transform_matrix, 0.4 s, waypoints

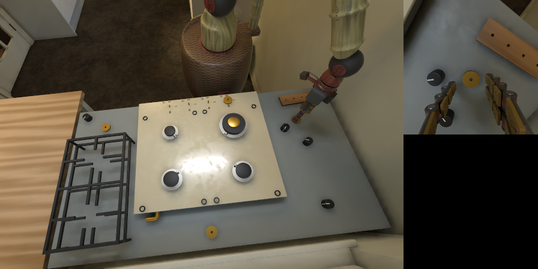R 445 286 60, 0 0 -100, -55 84 0, 58. Base. Camera 781 -193 747, -42 5 -91, 18 98 -4
matrix: -0.838 -0.546 -0.001 0.445 -0.546 0.838 0.000 0.286 0.001 0.000 -1.000 0.060; gripper: 0.058
base: 0.000 0.000 0.000

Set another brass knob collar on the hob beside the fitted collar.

matrix: -0.838 -0.546 -0.001 0.445 -0.546 0.838 0.000 0.286 0.001 0.001 -1.000 0.029
